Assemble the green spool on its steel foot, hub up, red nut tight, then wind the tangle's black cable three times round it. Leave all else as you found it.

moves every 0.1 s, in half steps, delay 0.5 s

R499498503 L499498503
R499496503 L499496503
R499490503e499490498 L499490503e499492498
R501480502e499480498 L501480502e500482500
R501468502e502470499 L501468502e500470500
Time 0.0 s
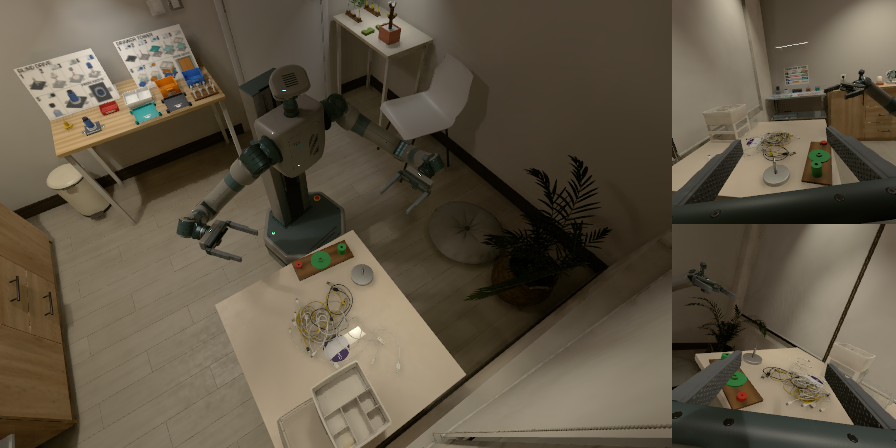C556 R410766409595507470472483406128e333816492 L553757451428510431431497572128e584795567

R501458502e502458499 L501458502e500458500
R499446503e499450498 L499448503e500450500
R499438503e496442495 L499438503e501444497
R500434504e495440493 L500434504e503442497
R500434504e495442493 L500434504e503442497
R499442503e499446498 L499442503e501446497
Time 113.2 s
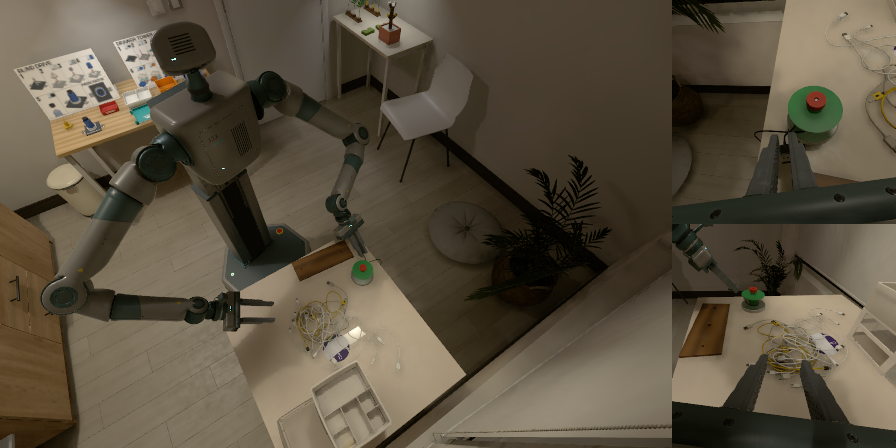C556 R435789351584552514516500401050e308705340 L524809420543579455427500431014e518738530

hold
hold
hold
hold
L494498502
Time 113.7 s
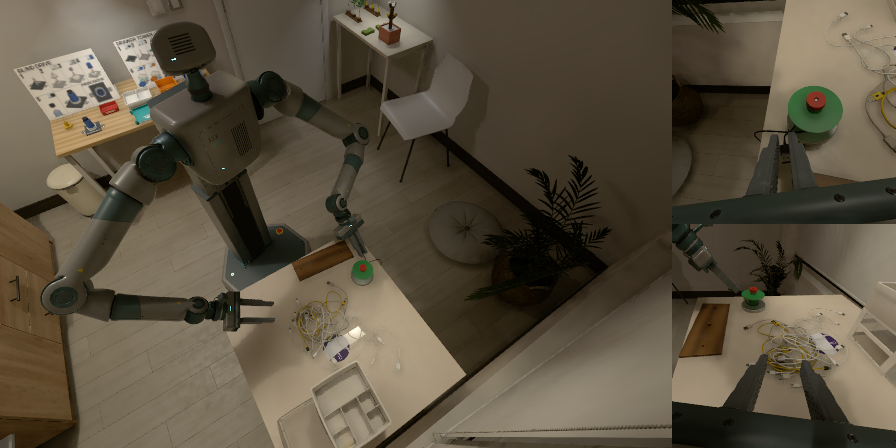C556 R435789351584552514516500401050e308705340 L524809420543579455427500431014e518738530

L468498499500504500500
L437498496500510500500
L402500490500516500500
L382498483500520500500
L368496469501524502500
L359494455501526502500
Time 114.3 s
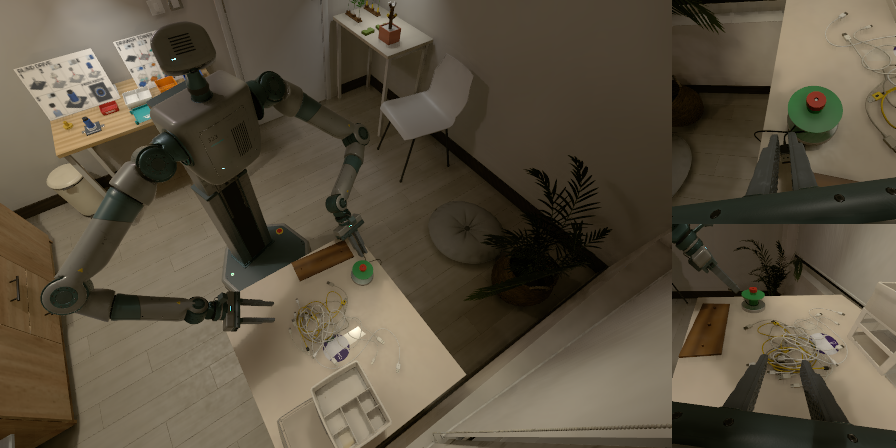C556 R435789351584552514516500401050e308705340 L524809420543579455427500431014e518738530

L352488437501530502500
L352480420501532502500
L366460397501532502500
L388440380501530502500
L418418369500524500500
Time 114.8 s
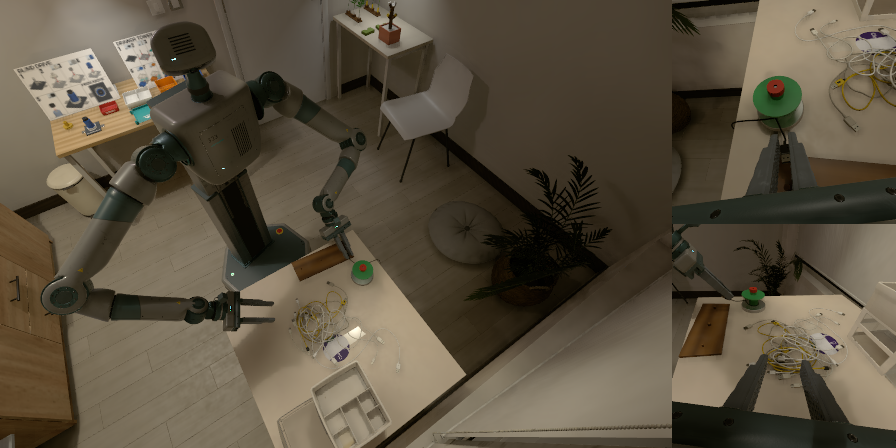C556 R435789351584552514516500401050e308705340 L502808416537579450419500441014e513745524

L442404364498518501500
L467394363498512501500
L487392359499510503500e489444365
L506396354498506501500
L522404350496504500500
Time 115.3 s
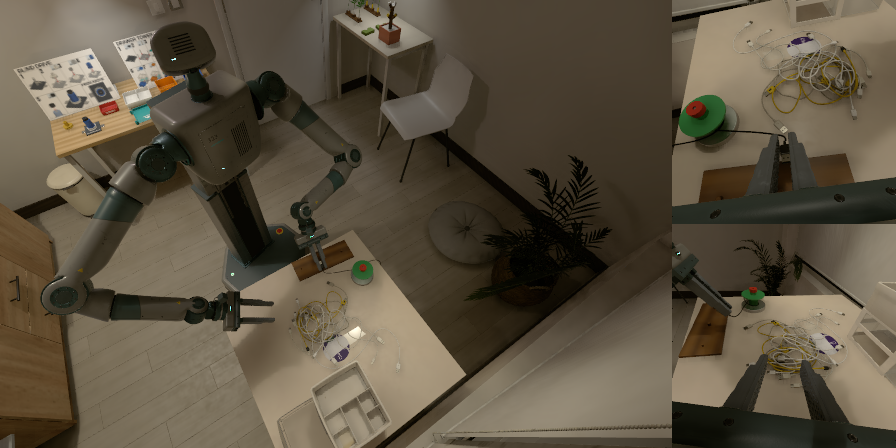C556 R434789351584552514516500401050e308705340 L475802397525579444409501459014e508747500

L540414348490500497500
L558424349486498497500
L580432356483494496500
L600438363483492494500
L623446380483490494500e488452447
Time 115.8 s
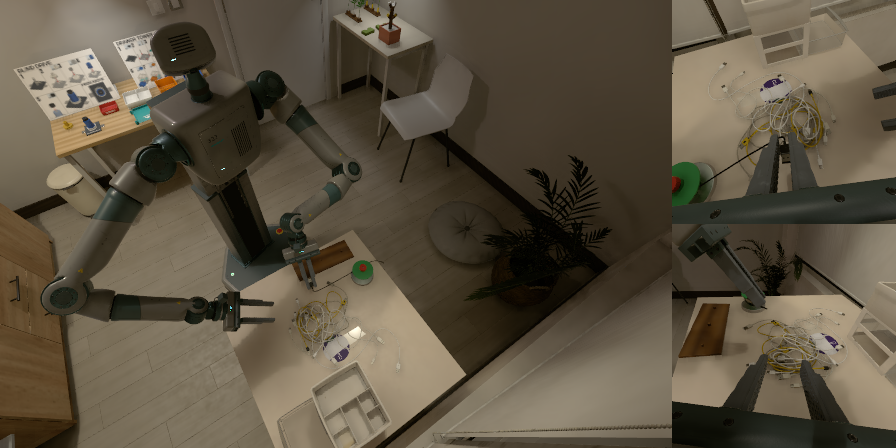C556 R435789351584552514516500401050e308705340 L471782367521579443406501466014e505736472

L641454399483488494500e491460460
L660470426483486494500
L675482453485484493500
L683496486486482492500
L687506512489480494500
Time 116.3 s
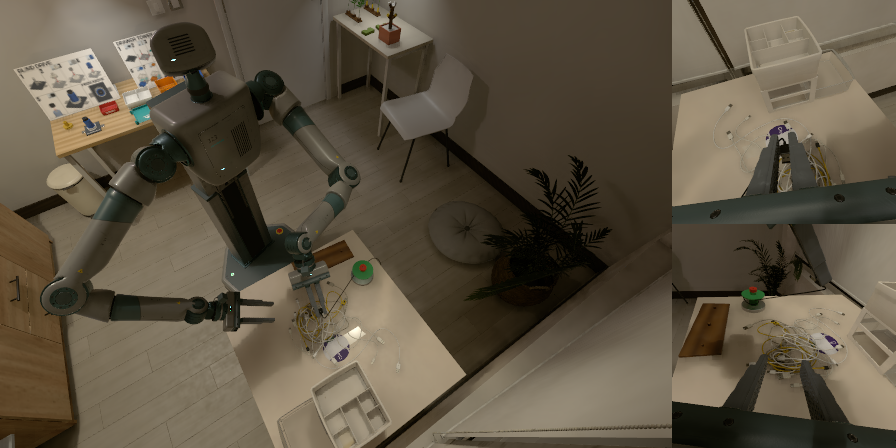C556 R434789351584552514516500401050e308705339 L485768336525574438407501463014e502723455

L685514536492480495500
L683514552494480496500
L675512570497480497500
L669510583499478498500
L659512596500478500500
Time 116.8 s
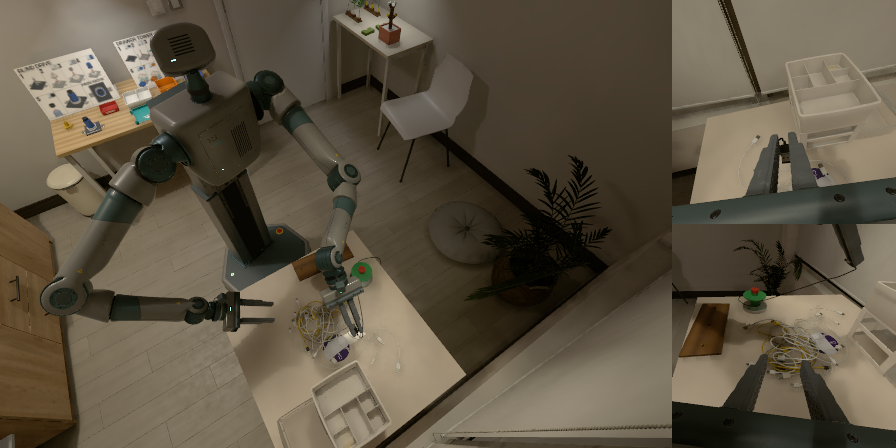C556 R434789351584552514516500401050e308705339 L518763323534567434411500454014e504717453

L651514605500480500500
L642528615499480498500
L632544621499480498500
L618564624499482498500
L605578625499482498500
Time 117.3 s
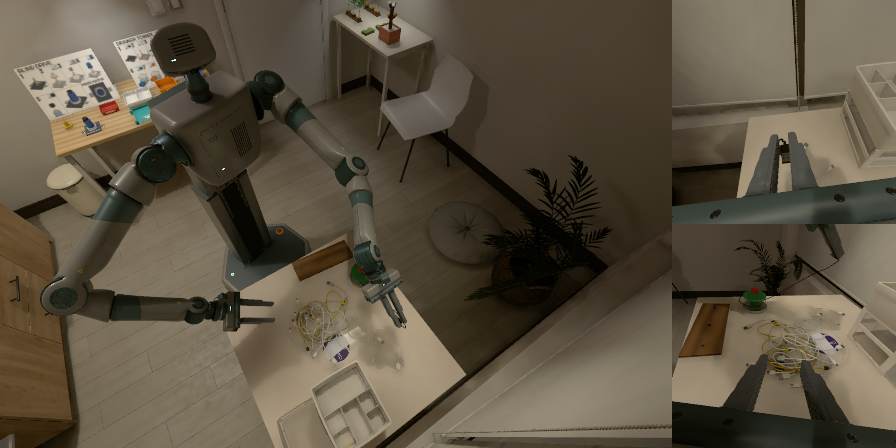C556 R434789351584552514516500401050e308705339 L554766334545565438419500441014e512715461

L592592628500482500500
L580598632501482502500
L568598639503484503500
L556592648504484505500
L540572660507484506500
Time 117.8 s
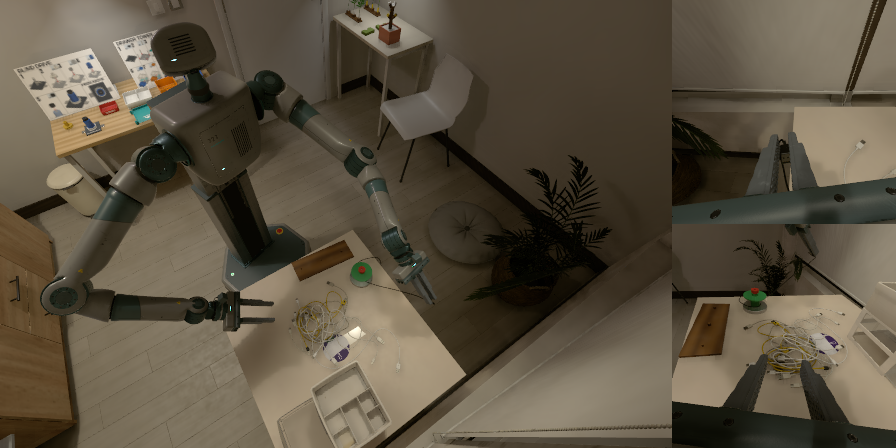C556 R435789351584552514516500401050e308705340 L582775357553564445428500431014e519719476

L525552666507484508500
L511528657505484509500
L499514633505486509500
L494504601505490507500e507506581
L493502571504494505500
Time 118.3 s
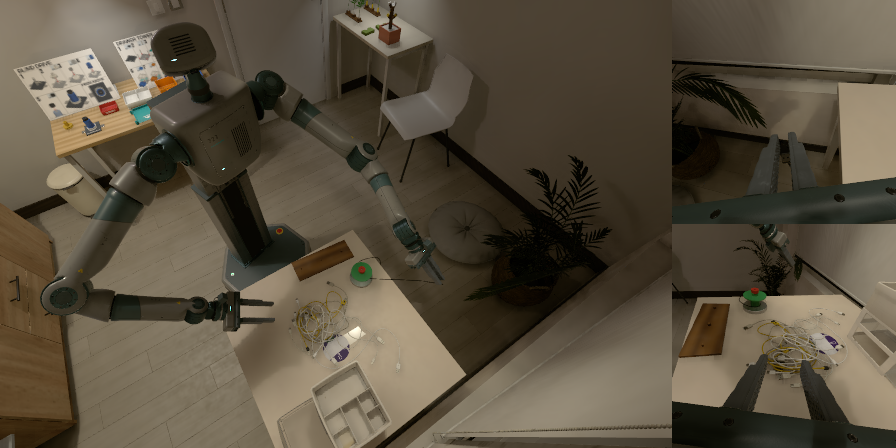C556 R435789351584552514516500401050e307705340 L598795385558566453437500423014e522727492

L494500541
hold
hold
L500496504
hold
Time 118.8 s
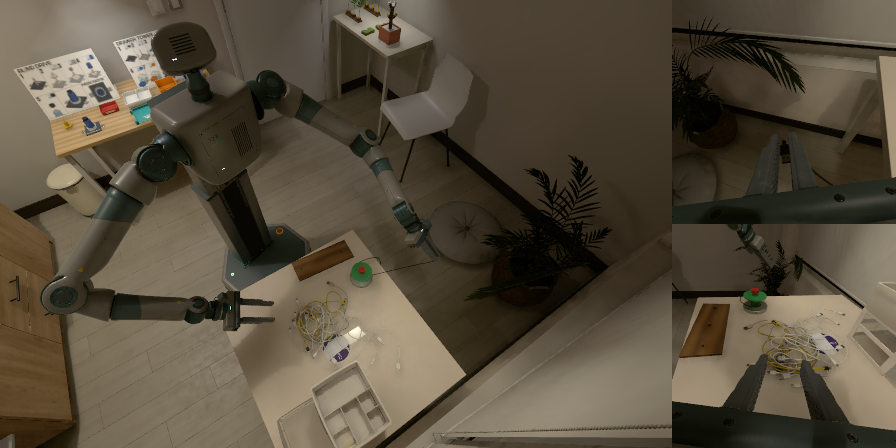C556 R435789351584552514516500401050e307705340 L600800411558571460444500417014e525728511

hold
hold
hold
hold
hold
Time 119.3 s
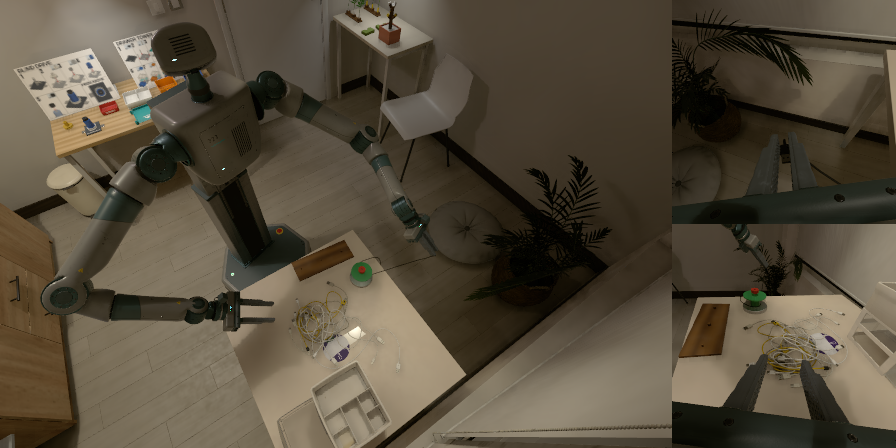C556 R435789351584552514516500401050e308705340 L599801416558572462445500416014e525729516

L495500521501498502500
L489500543501496504500
L477502579504492505500
L462502609505490509500
L443504635506488510500
L426504648507488512500
L407506649506488510500
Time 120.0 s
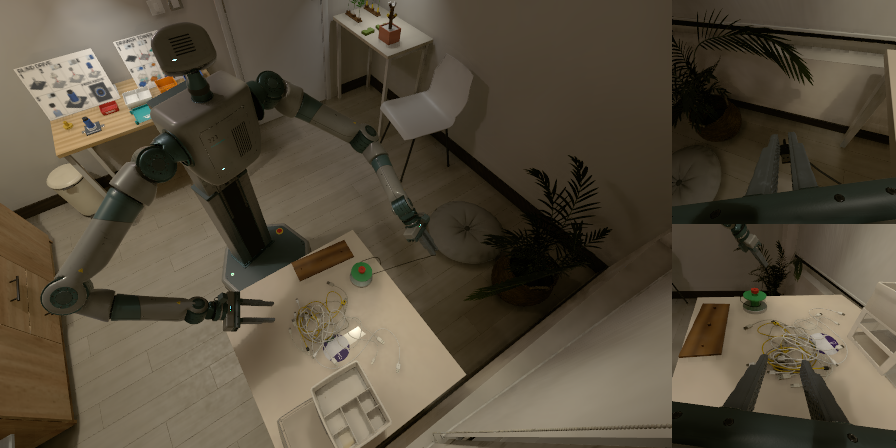C556 R435789351584552514516500401050e308705340 L599801419558573463446500416014e525729519

L394504643505488507500
L380502634501490504500
L369500623501492502500
L360500609501494502500
L350500596501494502500
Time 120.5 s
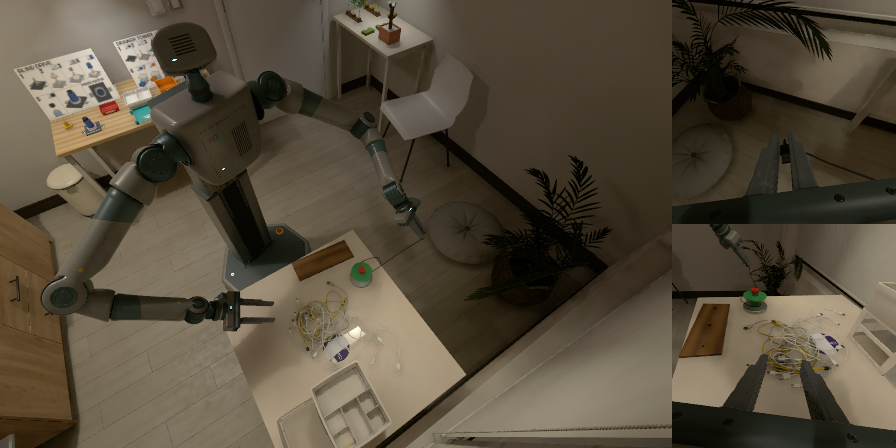C556 R435789351584552514516500401050e308705340 L587801444556578470453500412014e524726543

L342500580
L334500565502500499500
L328500549502504499500
L326500532502508499500
L323500514500514500500
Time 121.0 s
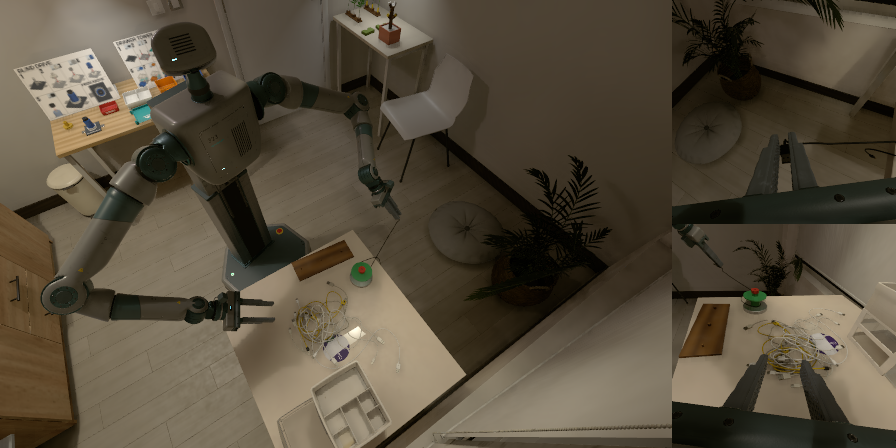C556 R435789351584552514516500401050e308705340 L560802469556579473458500409014e517722567

L321500498500518500500
L324498477500526500500
L328500459500534500500
L338500440501542502500
L348500427501546502500
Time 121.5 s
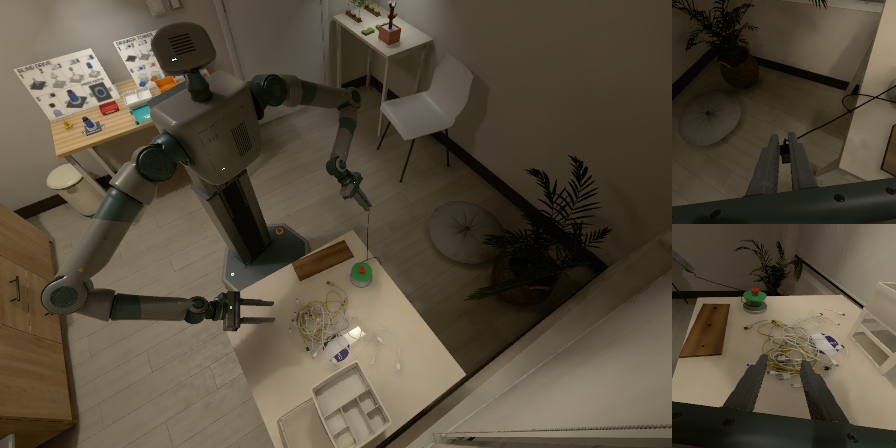C556 R435789351584552514516500401050e308705339 L526802478555579472454500411014e509725576

L362500418500548500500
L374500411500548500500
L381500402498548501500
L386500392499548503500
L391500377499548503500
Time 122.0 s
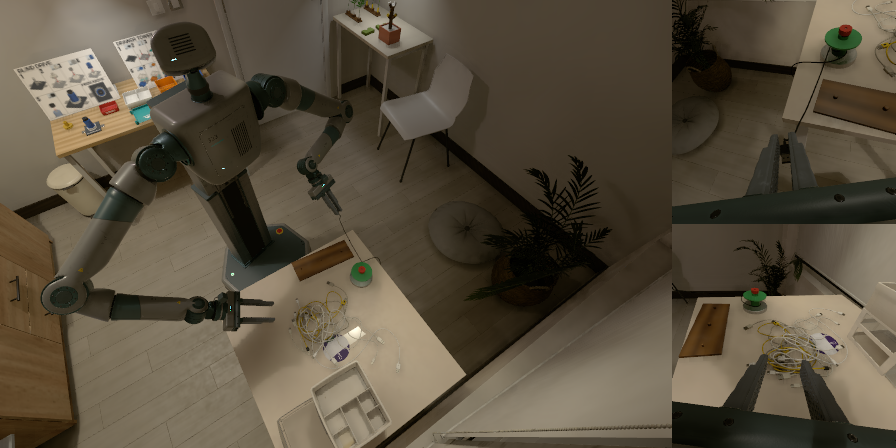C556 R435789351584552514516500401050e308705339 L491802469547579460434501425014e500740570

L400500363501544502500
L416500348500538500500
L432498340500530500500
L455494333501522502500
L476484331499516503500
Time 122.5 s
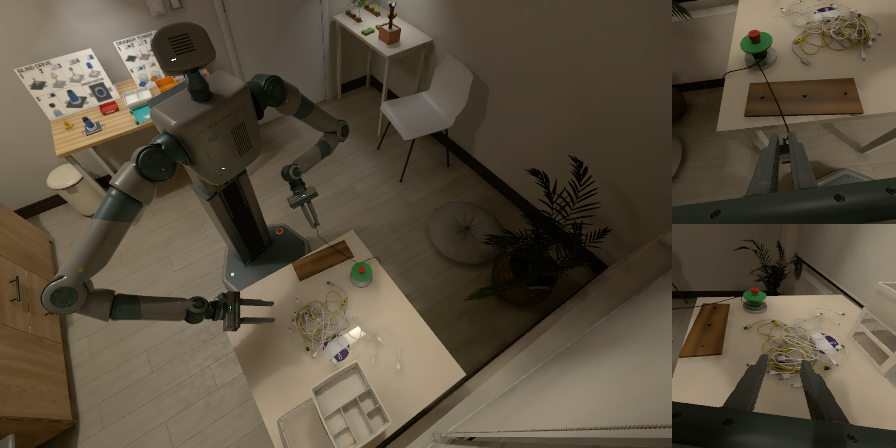C556 R435789351584552514516500401050e308705339 L466802448531579446413501451014e496754553

L499464335
L519444343498504501500
L539426350500498500500e510466359
L555420359500494500500e513456371
L570422364500492500500e515450383
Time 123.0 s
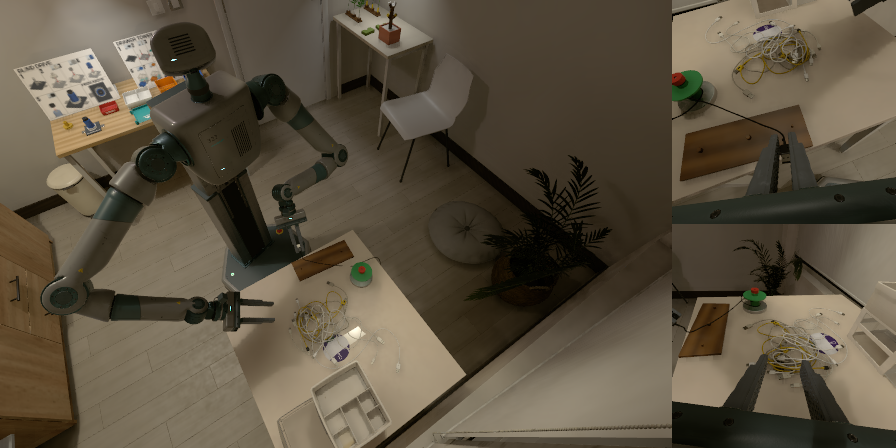C556 R434789351584552514516500401050e308705339 L453802415519579442405501470014e494762519

L587432368498490501500
L604454375496488500500
L620474382495488498500
L635492393490486497500e516460451
L649504407488484496500e513470467
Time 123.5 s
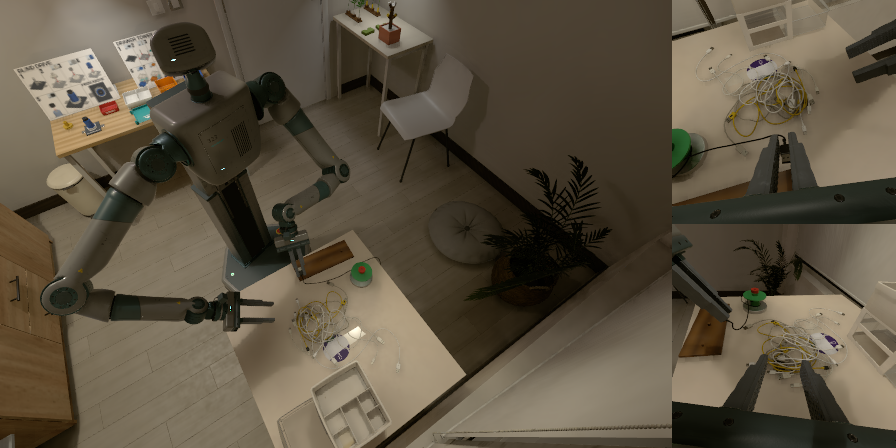C556 R434789351584552514516500401050e308705339 L461789383519579442405501469014e496755490

L660512426485482495500e514476482
L667514445486482492500e517478489
L663516468488482492500
L651514487489482494500
L622512500492486495500
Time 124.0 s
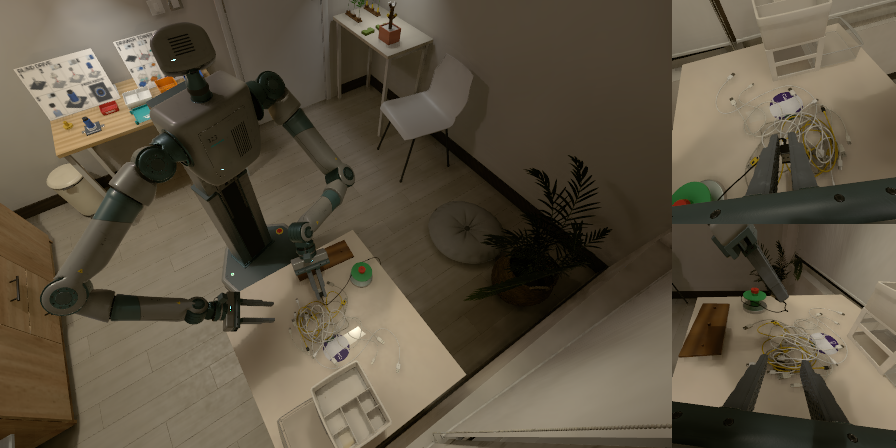C556 R434789351584552514516500401050e308705339 L486785358525577442408500461014e500745476

L589508509494490496500
L551506510
hold
hold
L501498504
